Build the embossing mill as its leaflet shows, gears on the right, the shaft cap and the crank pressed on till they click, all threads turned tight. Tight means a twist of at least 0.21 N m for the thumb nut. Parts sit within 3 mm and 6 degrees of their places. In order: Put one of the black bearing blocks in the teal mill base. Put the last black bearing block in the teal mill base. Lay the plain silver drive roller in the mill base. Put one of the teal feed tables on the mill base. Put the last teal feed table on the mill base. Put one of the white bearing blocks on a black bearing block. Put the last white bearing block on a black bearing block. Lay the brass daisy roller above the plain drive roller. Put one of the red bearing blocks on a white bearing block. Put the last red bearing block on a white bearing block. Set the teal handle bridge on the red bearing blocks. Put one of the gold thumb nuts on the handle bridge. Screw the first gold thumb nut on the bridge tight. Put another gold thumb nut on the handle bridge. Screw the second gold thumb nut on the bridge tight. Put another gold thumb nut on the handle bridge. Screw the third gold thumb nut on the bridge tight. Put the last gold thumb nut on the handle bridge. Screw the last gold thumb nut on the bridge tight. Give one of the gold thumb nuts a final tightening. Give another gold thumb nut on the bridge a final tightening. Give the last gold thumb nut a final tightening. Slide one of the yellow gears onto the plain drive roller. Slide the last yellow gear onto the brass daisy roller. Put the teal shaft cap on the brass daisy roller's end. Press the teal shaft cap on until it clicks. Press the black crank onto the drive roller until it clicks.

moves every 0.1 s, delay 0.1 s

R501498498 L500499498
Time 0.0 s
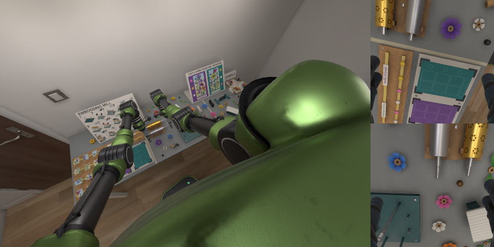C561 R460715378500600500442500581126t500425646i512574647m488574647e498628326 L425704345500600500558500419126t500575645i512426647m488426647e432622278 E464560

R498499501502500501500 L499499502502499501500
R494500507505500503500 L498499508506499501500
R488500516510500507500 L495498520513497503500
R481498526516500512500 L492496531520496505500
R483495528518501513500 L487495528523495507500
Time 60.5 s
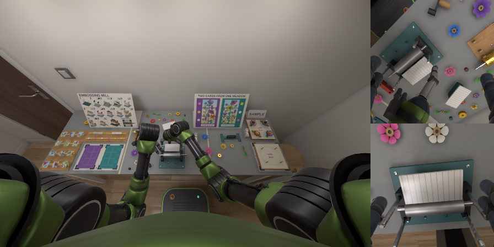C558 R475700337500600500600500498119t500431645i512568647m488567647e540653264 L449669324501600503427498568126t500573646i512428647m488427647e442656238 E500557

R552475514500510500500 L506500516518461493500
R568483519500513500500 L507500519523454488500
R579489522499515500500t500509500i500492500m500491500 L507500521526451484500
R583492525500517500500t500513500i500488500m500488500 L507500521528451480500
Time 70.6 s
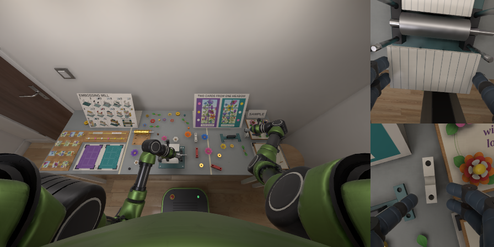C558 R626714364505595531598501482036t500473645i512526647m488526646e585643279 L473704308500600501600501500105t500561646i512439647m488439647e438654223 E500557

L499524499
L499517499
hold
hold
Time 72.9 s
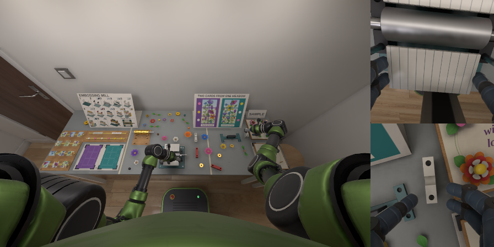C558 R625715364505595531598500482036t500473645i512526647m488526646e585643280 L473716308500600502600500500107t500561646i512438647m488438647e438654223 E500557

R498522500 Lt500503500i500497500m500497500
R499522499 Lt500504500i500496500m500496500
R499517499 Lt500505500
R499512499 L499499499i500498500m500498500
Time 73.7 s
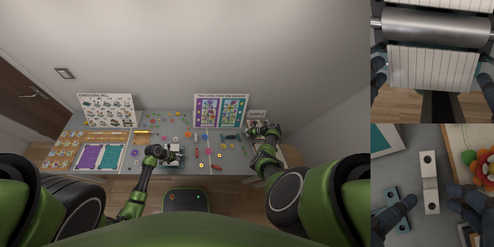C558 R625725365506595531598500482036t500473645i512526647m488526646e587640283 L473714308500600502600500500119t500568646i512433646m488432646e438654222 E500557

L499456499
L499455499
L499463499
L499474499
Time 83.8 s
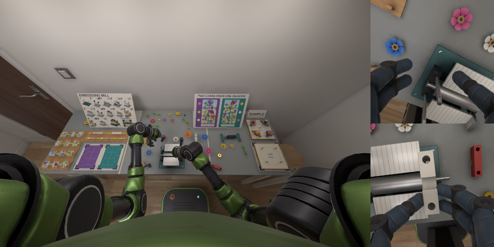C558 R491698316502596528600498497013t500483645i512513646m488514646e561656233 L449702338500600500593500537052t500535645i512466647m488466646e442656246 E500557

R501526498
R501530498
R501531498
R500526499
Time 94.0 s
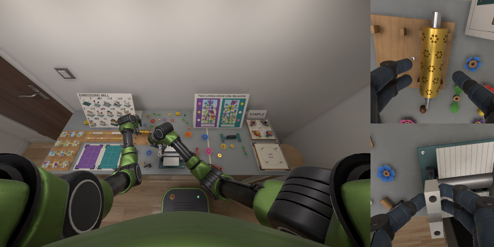C558 R456697327505600499600495498013t500486645i512515646m488516646e531651265 L407715373500600500501500600052t500535645i512466647m488466646e433651273 E500557

hold
R502504499
R502510499499501501500
R502519499
R501526499
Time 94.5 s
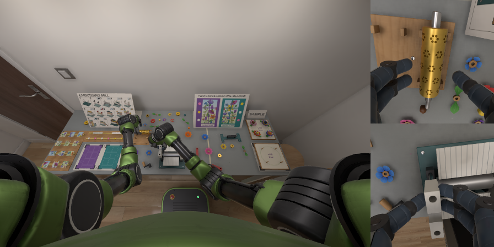C558 R456699327504600499600496497013t500486645i512515646m488516646e531651265 L407715373500600500501500600052t500535645i512466647m488466646e433651273 E500557

R501530499
R501531499
R501526499
R501519499
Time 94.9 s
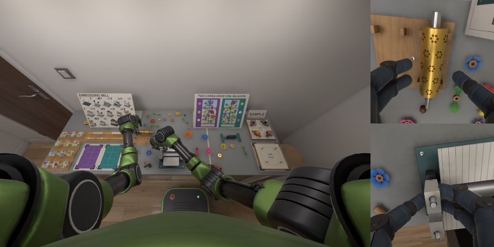C558 R456709327504600498600496497013t500486645i512515646m488516646e531651265 L407715373500600500501500600052t500535645i512466647m488466646e433651273 E500557

R501511499
hold
hold
hold
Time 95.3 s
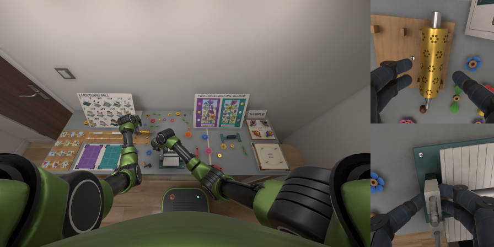C558 R456713327504600498600496497013t500486645i512515646m488516646e532651265 L407715373500600500501500600052t500535645i512466647m488466646e433651273 E500557

hold
Rt500506498i500494498m500494498 L502502499
Rt500499500i500499500m500499500 L503505499
Rt500498500i500501500m500502500 L504512499
Rt500498500i500503500m500503500 L503518499500500500500
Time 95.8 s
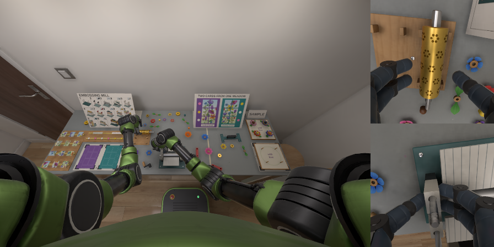C558 R456713327504600498600496497016t500484645i512516646m488517646e532651265 L408717373500600500501500600052t500535645i512466647m488466646e434651273 E500557

Rt500497500i500504500m500504500 L502522499
Rt500497500i500504500m500504500 L501523499
Rt500496500m500502500 L501519498
Rt500497500m500501500 L501513498
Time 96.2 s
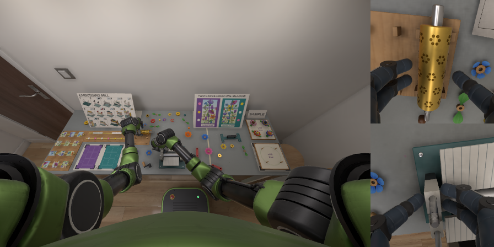C558 R456713327504600498600496497023t500480645i512520646m488521646e532651265 L408725373500600500501500600052t500535645i512466647m488466646e433650274 E500557

R501493499t500497500i500501500 L501507499
R501486499i500501500m500501500
R501473499
R501464499
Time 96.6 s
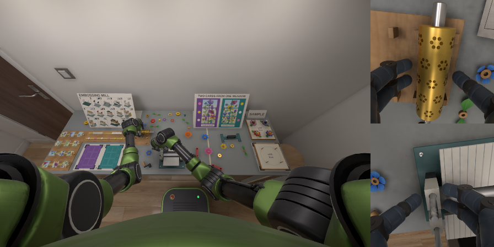C558 R456710327504600498600496497026t500478645i512521647m488521646e532651265 L408727373500600500501500600052t500535645i512466647m488466646e433650275 E500557

R501461500
R501466499
R501477499
R501487499
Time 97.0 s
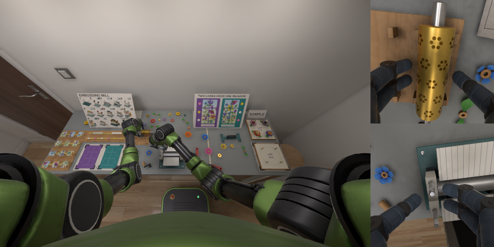C558 R456699327504600498600496497027t500478645i512521647m488522646e531651265 L408727373500600500501500600052t500535645i512466647m488466646e433650275 E500557

hold
hold
hold
Lt500496500i500504500m500504500
Lt500488500i500512500m500512500
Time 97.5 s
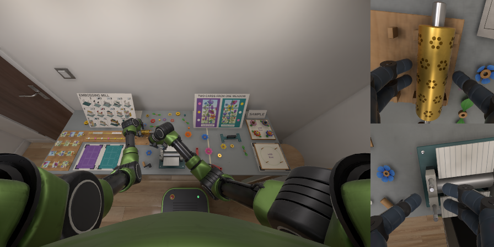C558 R456697327504600498600496497027t500478645i512521647m488522646e531651265 L408727373500600500501500600049t500534645i512468647m488468647e433650275 E500557

hold
Li500507500m500507500
Lt500494498i500505498m500504498
Lt500484494i500512496m500512496
Lt500475489i500520493m500519493
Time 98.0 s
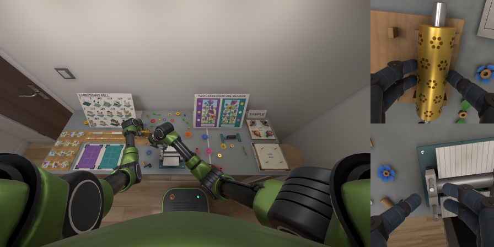C558 R456697327504600498600496497027t500478645i512521647m488522646e531651265 L408727373500600500501500600034t500526645i512475646m488475646e433650275 E500557

Lm500519494
Lt500475490i500521493m500521493
hold
hold
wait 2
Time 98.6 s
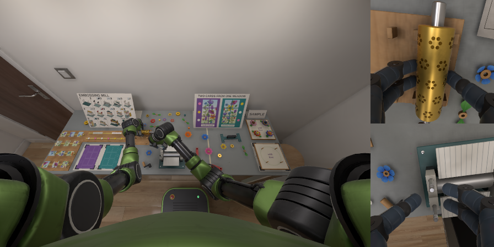C558 R456697327504600498600496497027t500478645i512521647m488522646e531651265 L408727373500600500501500600033t500524644i512475646m488475646e433650275 E500557

hold
R502499499
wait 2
R509485501500502500500 L500489498
R519472505500505500500 L497478497
R537472512501511501500 L487455495
R554483518501516501500 L475435492
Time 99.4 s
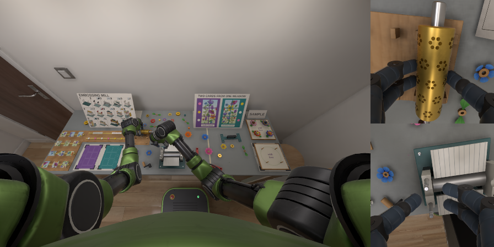C558 R464690329503600498599497490027t500478645i512521647m488522646e534652264 L406719372500600500501500600033t500524644i512475646m488475646e434651273 E500557

R570494523501520501500 L457417488
R579498526501523500500 L443412484
R582499528501524500500 L435419483
R583499529501525500500t500497500i500503500m500502500 L435435482
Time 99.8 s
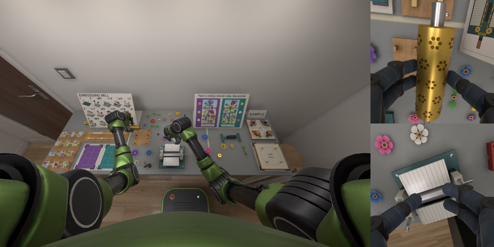C558 R485690337502600498595498468027t500478645i512521647m488522646e543654260 L390696368500600501501499600033t500524644i512475646m488475646e428650273 E500557

R584500529501525500500 L447457485
R584501529502525500500t500498500i500502500m500502500 L462475489
R581507527502524500500 L480488493
R575515525502522500500 L492494496
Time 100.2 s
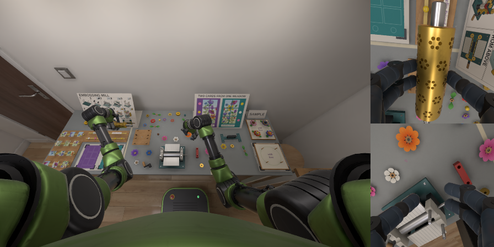C558 R512690347500600499582499443032t500475645i512524647m488524646e550655257 L376686364501600500501500600033t500524644i512475646m488475646e422648275 E500557

R559527519501517500500
R542535513501512500500
R523528507
R511516503500503499500
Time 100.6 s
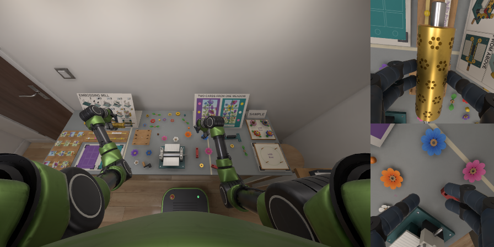C558 R527700353499600500572500430032t500475645i512524647m488524646e552656255 L375686364500600500501500600033t500524644i512475646m488475646e421648275 E500557

hold
hold
R501500499
hold
hold
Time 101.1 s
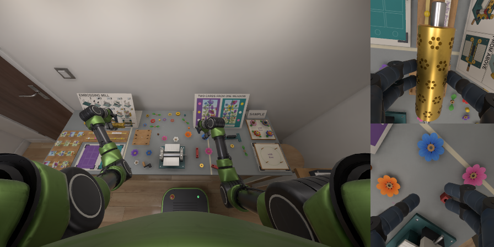C558 R528701353500600499571499430032t500475645i512524647m488524646e552656255 L375686364500600500501500600033t500524644i512475646m488475646e421648275 E500557

hold
L502496499
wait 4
B498496500
B495488500
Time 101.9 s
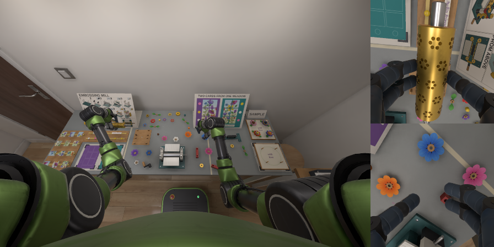C558 R529701353501600499571499430032t500475645i512524647m488524646e552655255 L376686364501600500501500600033t500524644i512475646m488475646e422648275 E500557

B491478500
B487470500
B484462499
B481455499
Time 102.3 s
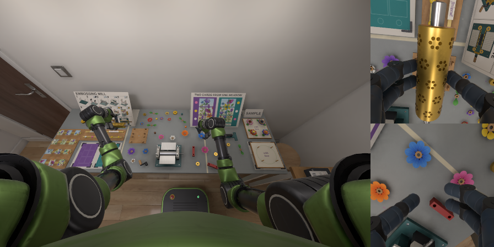C558 R530701352501600499571499430032t500475645i512524647m488524646e553656255 L377686364500600500501500600033t500524644i512475646m488475646e423648274 E500557

Lt500477491i500522492 B478448500
B476444500
B475440500
B473437499
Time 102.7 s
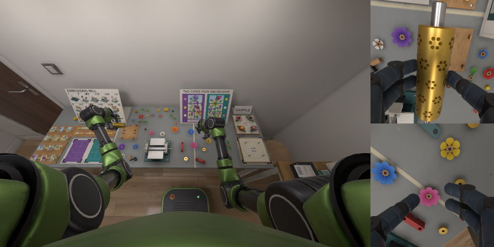C558 R529701353501600499571499430032t500475645i512524647m488524646e549656257 L376686364500600500501500600033t500525644i512475646m488475646e419648276 E500557

B472434499
B472434499
B472434500
B473436500
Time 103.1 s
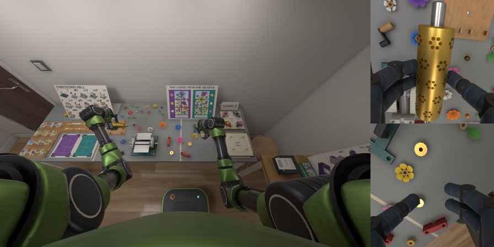C558 R528701353500600499571499430032t500475645i512524647m488524646e551656256 L375685364500600500501500600033t500525644i512475646m488475646e421648275 E500557

B475440500
B477445499
B478450499
B481456500
